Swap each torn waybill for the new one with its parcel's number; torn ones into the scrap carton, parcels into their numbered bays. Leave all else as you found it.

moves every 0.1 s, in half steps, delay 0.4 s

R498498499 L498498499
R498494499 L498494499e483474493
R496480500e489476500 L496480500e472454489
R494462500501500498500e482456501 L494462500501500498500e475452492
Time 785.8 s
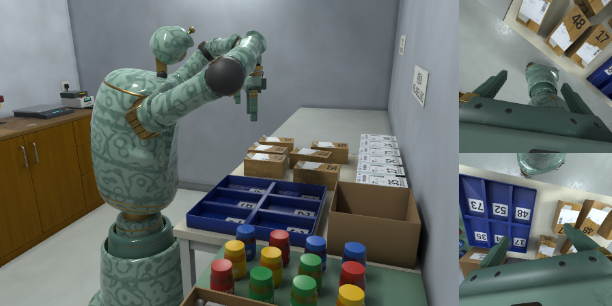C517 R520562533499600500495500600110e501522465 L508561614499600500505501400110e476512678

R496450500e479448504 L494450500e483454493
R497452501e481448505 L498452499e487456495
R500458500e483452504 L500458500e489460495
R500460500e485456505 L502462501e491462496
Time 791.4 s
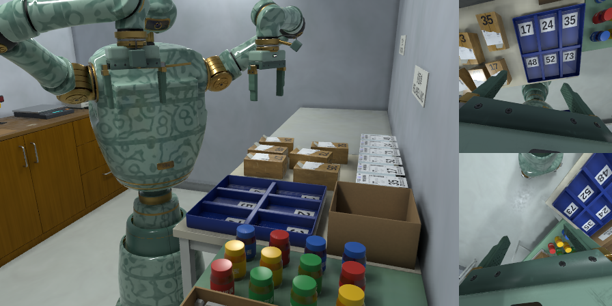C517 R450538455499600500587500550110e378494451 L531544509500600501435500424110e556490574

L588538538501442498500e511546543
L588538538501442498500e507542542
L588538538501442498500e506546533
L590536539500442500500
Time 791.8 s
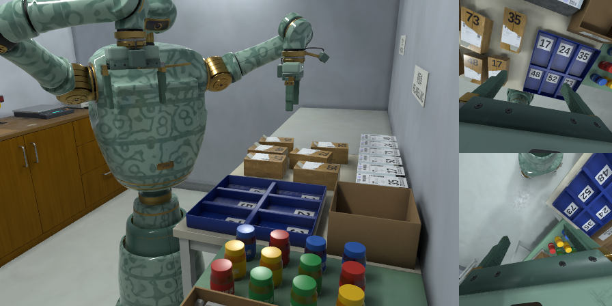C517 R450538455499600501587500550110e378494451 L551552517500600500475500403110e562502586

L590536539500442500500
L588536538501440498500
L588538538501440498500
L589538536501442498500
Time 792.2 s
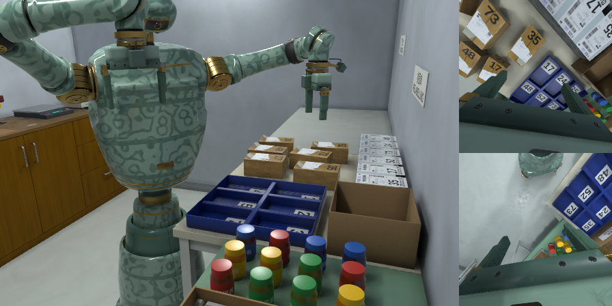C517 R450538455499600501587500550110e378494451 L570561524499600501519501402110e564512595

L591536537499442497500
L588536538499442497500
L585538535501446498500
L582540527501452498500
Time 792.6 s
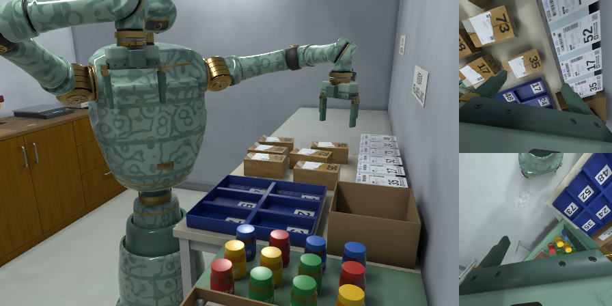C517 R450538455499600500587500550110e378494451 L590569532499600500560501420110e564518600

L576542514500464496500
L568544502500478496500
L558544491e510520439
L545542486
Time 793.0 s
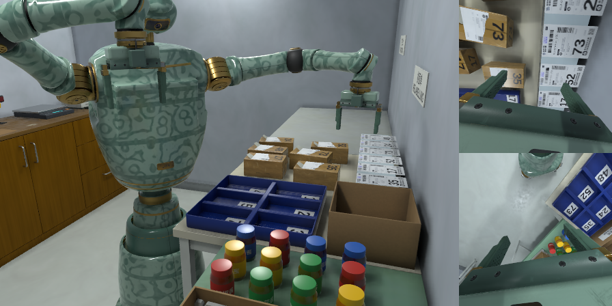C517 R450538455499600500587500550110e378494451 L609578540499600500587501451110e565521598

L527530487
L513512490499500497500
L504502495
hold
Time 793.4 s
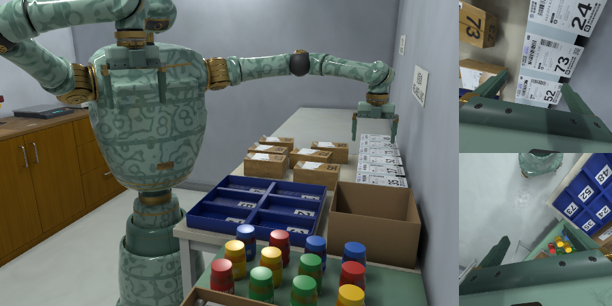C517 R450538455499600500587500550110e378494451 L622588540499600500594501465110e567523587

hold
hold
hold
hold
hold
